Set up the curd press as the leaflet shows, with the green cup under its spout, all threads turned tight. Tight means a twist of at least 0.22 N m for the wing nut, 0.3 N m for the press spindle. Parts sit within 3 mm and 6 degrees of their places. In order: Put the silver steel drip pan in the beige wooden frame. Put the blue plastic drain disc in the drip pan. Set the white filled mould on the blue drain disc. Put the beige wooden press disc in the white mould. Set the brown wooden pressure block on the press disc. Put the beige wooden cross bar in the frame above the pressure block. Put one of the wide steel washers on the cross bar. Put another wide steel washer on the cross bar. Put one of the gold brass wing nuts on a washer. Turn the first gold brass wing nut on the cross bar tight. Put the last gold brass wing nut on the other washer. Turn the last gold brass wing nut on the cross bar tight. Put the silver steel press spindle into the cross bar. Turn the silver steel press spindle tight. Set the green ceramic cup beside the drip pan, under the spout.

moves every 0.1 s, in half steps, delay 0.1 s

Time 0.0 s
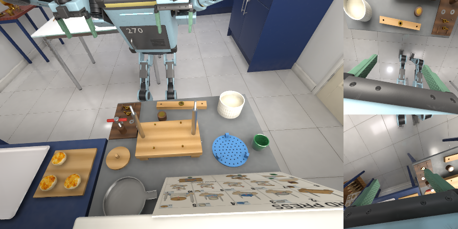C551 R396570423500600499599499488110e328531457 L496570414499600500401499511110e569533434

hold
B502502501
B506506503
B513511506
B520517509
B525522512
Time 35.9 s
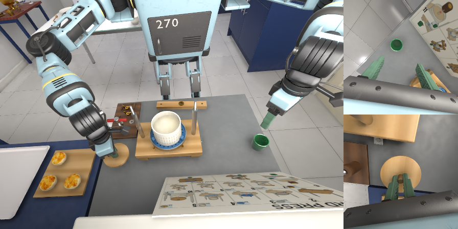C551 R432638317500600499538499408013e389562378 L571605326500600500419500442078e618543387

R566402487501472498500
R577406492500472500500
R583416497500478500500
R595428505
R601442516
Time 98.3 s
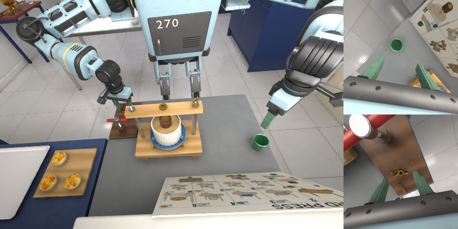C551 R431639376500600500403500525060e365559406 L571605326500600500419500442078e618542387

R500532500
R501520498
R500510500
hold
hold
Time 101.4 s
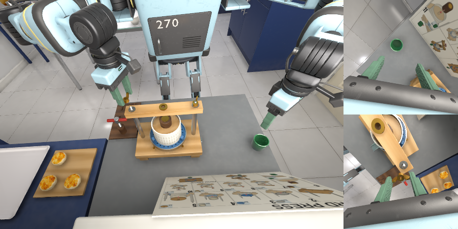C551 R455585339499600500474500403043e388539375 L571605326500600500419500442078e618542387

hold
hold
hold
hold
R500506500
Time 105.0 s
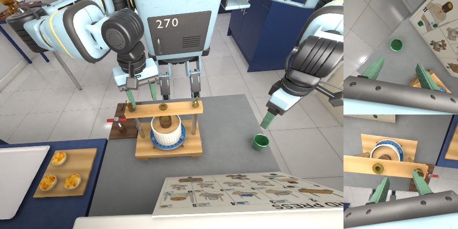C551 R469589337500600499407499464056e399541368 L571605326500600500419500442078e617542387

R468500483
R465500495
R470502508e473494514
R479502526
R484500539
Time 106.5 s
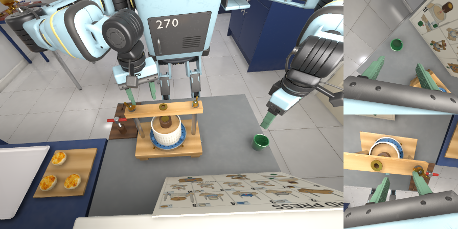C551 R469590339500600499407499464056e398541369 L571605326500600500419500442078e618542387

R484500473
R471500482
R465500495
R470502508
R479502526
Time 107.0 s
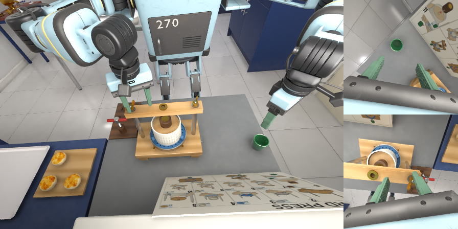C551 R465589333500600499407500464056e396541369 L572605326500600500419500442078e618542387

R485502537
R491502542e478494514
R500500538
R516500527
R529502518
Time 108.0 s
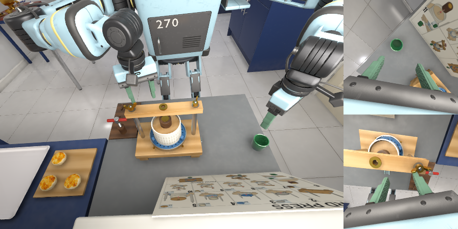C551 R468590342499600499407499464057e397541369 L571605326500600500419500442078e618542387

R502500463
R484500473
R468500483
R465500495
R470500508500502500500
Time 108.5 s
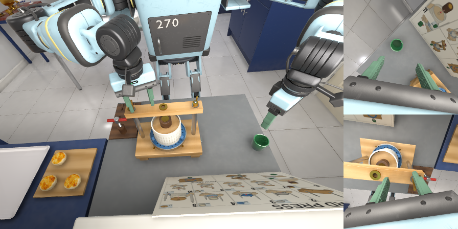C551 R467590333500600499407500464056e398541369 L572605326500600500419500442078e618542387

R479502526
R484502539
R489502543
R498500537
R516500527
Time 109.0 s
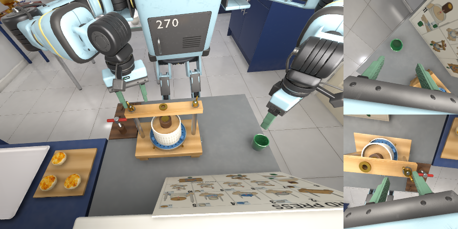C551 R461590340500600499407500464057e391542373 L571605325500600500419500442078e618542387

R532502517
R533502505
R528500491
R521500474e525492485
R516500461
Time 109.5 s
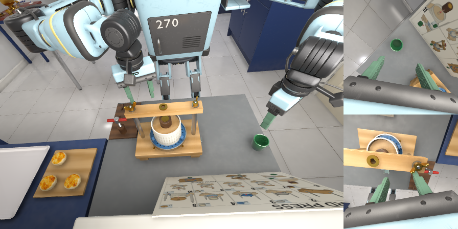C551 R467590343500600499406500465057e395542370 L571605326500600500419500442078e618542387

R508500460
R500498462
R482500472
R468500483
R467500495
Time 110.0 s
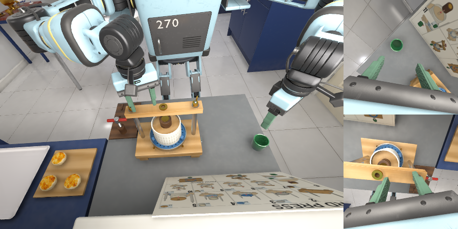C551 R468590334500600499406500465056e399541368 L572605326500600500419500442078e618542387

R472502509
R479502526
R482502538
R489502543
R495502535
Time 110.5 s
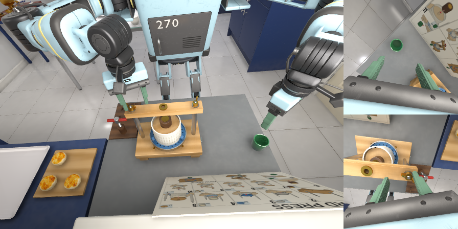C551 R462590337500600498407500464057e392541372 L571605325500600500419500442078e618542387

R490506502
R482510472
R482514467
R487512476500500500460
R494506489500500500460
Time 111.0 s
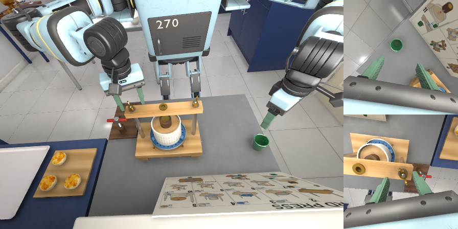C551 R458593337500600499406500465057e390543373 L571605325500600500419500442078e618542387

R499502497500500500460
R500500500500500500466
R500500500
hold
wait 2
R500500500500522500500
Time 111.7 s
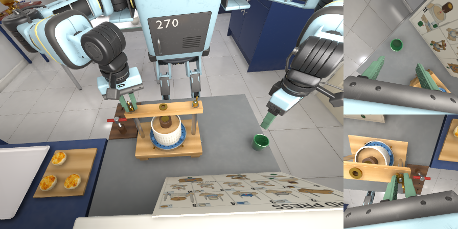C551 R458593336500600499406500465017e390543373 L571605326500600500419500442078e618542387

R500500500500546500500
R500500500500554500500
R500500500500554500500e500494500
R500500500500548500500
R500500500500540500500
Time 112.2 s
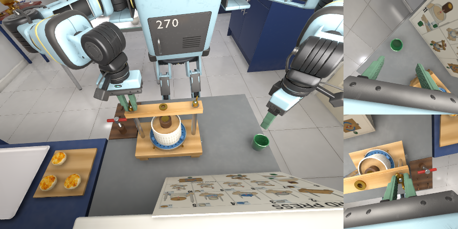C551 R458593336500600499400500496017e390543373 L571605326500600500419500442078e618542387

R500500500500538500500
R500500500500538500500
R500500500500536500500
R500500500500536500500
R500500500500536500500
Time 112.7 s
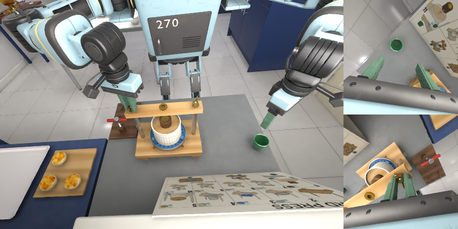C551 R458593336500600499407501537016e390543373 L571605326500600500419500442078e618542387

R500500500500536500500
R500500500499536502500
R500500500499536502500
R500500500500528500500
R500500500500518500500
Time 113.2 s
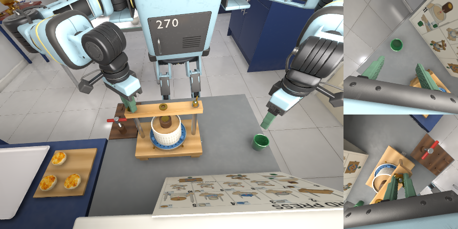C551 R458593335500600499425501566016e390543373 L571605326500600500419500442078e618542387

R500500500500514500500
R500500500500512500500
R500500500500512500500
R500500500500514500500
R500500500500514500500
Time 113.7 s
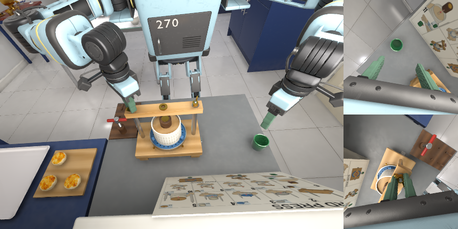C551 R458593335500600499433501574016e390544373 L571605326500600500419500442078e618542387

R500500500500498500500
hold
hold
hold
hold
R500500500500500500520
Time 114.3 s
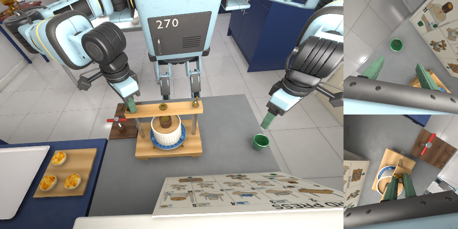C551 R458593335500600499436501576016e390544373 L571605326500600500419500442078e618542387

hold
hold
hold
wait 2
R500478500
R498458499
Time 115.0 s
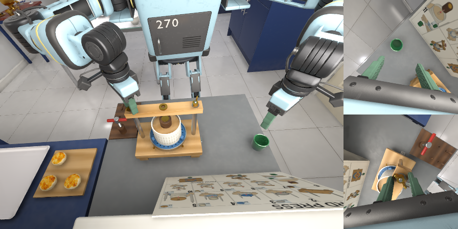C551 R458593335500600499436501577036e390544373 L571605326500600500419500442078e618542387

R484452497500506500500
R464464496500514500506
R445484499500522500500
R433506506500526500500
R438538524500524500500
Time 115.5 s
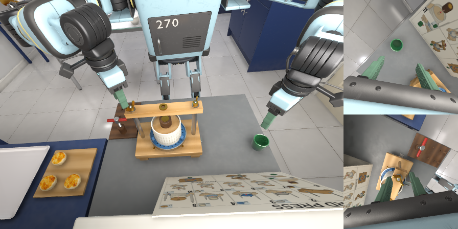C551 R451584335500600499443501582042e386540376 L571605326500600500419500442078e618542387

R452564541502522501500
R457582553502524501500
R457592555500530500500e455526554
R458598547500540500500
R461596532500546500500
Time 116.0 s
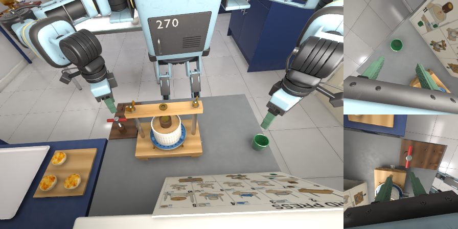C551 R438599344499600499462501593042e373546390 L571605326500600500419500442078e618542387

R471578519500542500500
R481554509500532500500
R490528502500518500500
hold
hold
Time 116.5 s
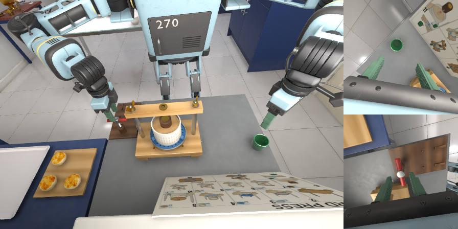C551 R429620351500600500497500600042e369552397 L571605326500600500419500442078e618542387

hold
hold
R501514498
R501530498
R501544498
R500546500500502500500
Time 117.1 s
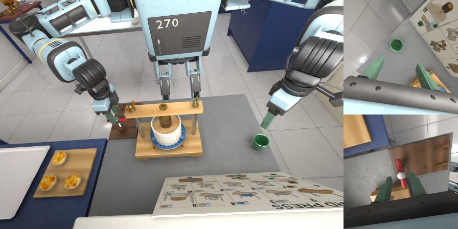C551 R430622350500600499497501600042e369554396 L571605326500600500419500442078e618542387

R502530501
R500512500500500500500
R500504500
hold
hold
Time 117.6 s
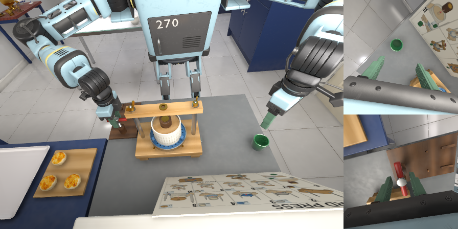C551 R430630350499600500498500600042e370556396 L571605326500600500419500442078e618542387

R500500500500500500460
R500500500500500500460
R500500500500500500464
hold
hold
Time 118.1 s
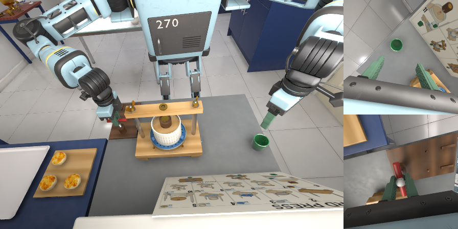C551 R430630350499600500498500600021e370556396 L571605326500600500419500442078e618542387

hold
R500478500
R500454500e496478500
R501438498e493470501
R503432499
R512424497502492501500
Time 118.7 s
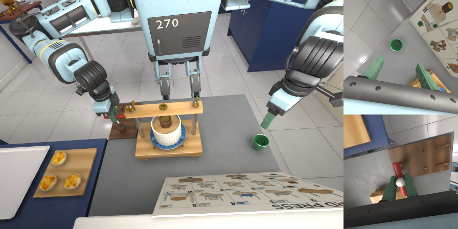C551 R430622350500600499498501600021e369553396 L571605326500600500419500442078e618542387

R527418495502482501500
R552412493500464500500
R573412495500448500500
R581410496500440500500e551466438
R581408496500436500500e555460440
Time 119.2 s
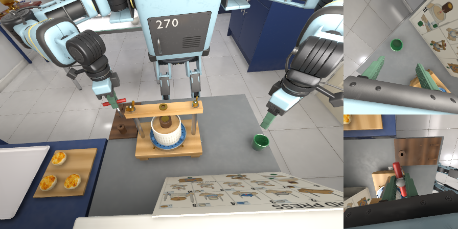C551 R440599349499600499473500596021e374546388 L571605326500600500419500442078e618542387

R580410495500432500500e563460441
R580412494500428500500e568460444
R586420485500424500500e577462445
R588436477500422500500e583454451
R590462465500420500500e584458458
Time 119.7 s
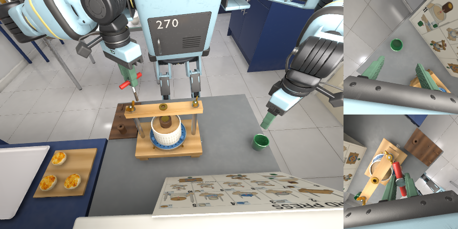C551 R463575347499600499419500559021e392536372 L571605326500600500419500442078e618542387

R586488454500424500500e584480462
R569502457498438499500e568496472
R546510468499458497500
R522506482499478497500
hold
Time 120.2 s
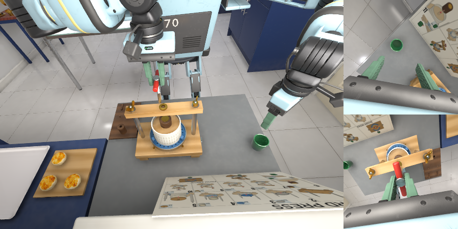C551 R482571338499600499400499503021e412530363 L572605325500600500419500442078e618542387

hold
hold
R500500500
R501504498
R501508498
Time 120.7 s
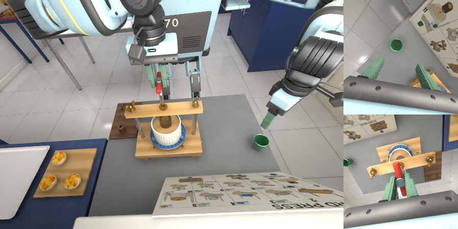C551 R484571337500600498400500498021e412531363 L571605326500600500419500442078e618542387

R499510497
R498510499
R500510500
R500510500
R500512500
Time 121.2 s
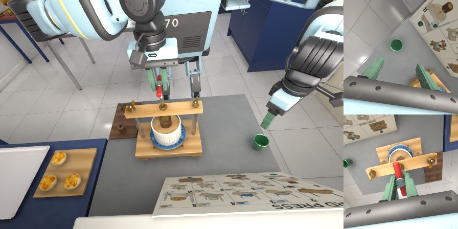C551 R484574336500600498400500498021e412532363 L571605326500600500419500442078e618542387

R499512502
R500510500
R500508500
R500510500
R500510500
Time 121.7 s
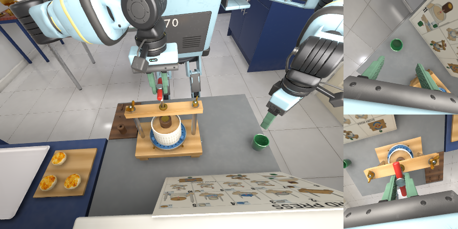C551 R484577336500600498400500498021e412534363 L571605326500600500419500442078e618542387

R500510500
R500510500
R500510500
R500510500
R500510500
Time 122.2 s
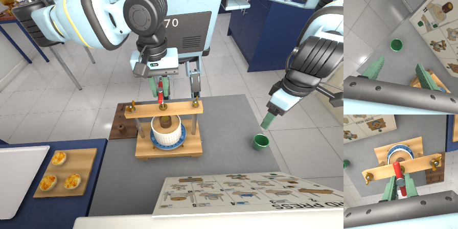C551 R484580336500600498400500498021e412535363 L571605326500600500419500442078e618542387

R500510500
R500510500
R499510502
R501510503
R500510500
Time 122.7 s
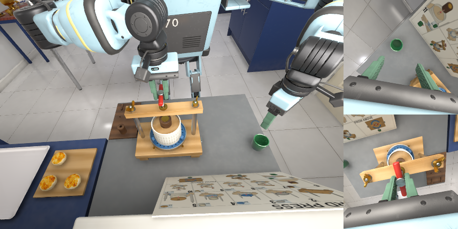C551 R484583336500600498400500498021e411537363 L571605326500600500419500442078e618542387

R500510500
R500510500
R500510500
R500510500
hold
